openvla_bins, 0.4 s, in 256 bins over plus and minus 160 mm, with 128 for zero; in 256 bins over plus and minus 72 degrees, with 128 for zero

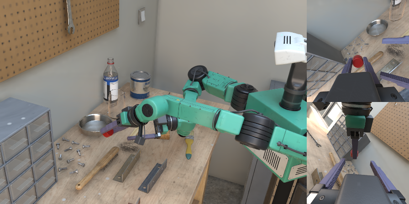R -88 87 1141, -96 8 -27, -18 -92 36, 80. L -155 100 1105, -68 36 64, 70 10 70, 33. Camera 799, 6 -88 -47

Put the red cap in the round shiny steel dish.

92 135 109 131 127 129 255 128 128 128 128 129 128 0
